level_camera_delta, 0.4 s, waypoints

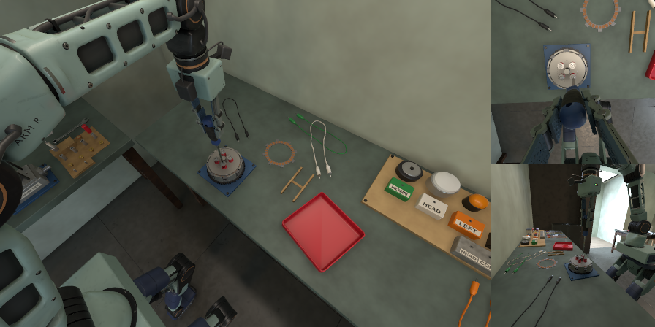R -127 428 386, -2 100 -3, 89 1 -46, 31. Base. Camera 689, -7 84 53, 100 9 0

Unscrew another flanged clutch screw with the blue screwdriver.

R501499501499611499470 B500500500
